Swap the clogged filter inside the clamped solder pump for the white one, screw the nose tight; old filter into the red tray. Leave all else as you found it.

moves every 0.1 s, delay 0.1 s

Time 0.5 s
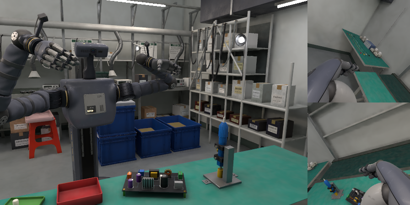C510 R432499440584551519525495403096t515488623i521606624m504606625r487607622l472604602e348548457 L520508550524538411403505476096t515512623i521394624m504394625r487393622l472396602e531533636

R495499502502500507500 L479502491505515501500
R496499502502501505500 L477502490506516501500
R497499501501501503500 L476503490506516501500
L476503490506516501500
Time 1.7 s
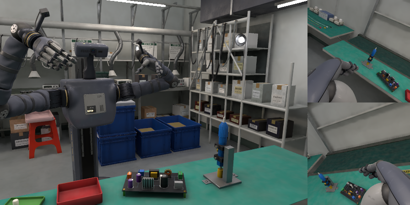C510 R430498441580557520524500403096t515488623i521606624m504606625r487607622l472604602e349543457 L492512539470557424407500537096t515512623i521394624m504394625r487393622l472396602e533530629

L500500500
hold
hold
hold
Li501500500r500511501l500502501
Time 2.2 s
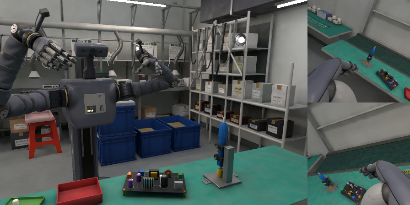C510 R430498441580557520524500403096t515488623i521606624m504606625r487607622l472604602e349543457 L492512539469557424407500538096t515512623i521394624m504394625r487393622l472396602e532530630

Li502500500m501500500r500542494l502524507
Lm502500500r502564467l506554496
Li502500500r503552448l507562468
Lr502525456l504538454
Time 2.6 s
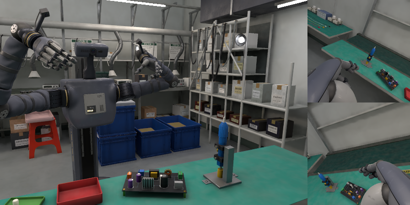C510 R430498441580557520524500403096t515488623i521606624m504606625r487607622l472604602e349543457 L492512539469557424407500538096t515512623i523395624m506394625r489457592l477449598e532530630

Ll502512462
Lr500500495l500500484
Lr500499495l501500495
Rm500498500
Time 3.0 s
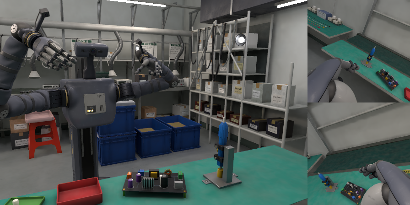C510 R430498441580557520524500403096t515488623i521606624m504606625r487607622l472604602e349543457 L492512539469557424407500538096t515512623i524395624m506394625r490461570l479461561e532530630

Ri498500500m500481499r500489501l500498501
Ri496500500m500456485r500458494l502476507 Ll500500499
Ri495500500m502444462r502436467l506446496
Rm502458456r503448447l507438468
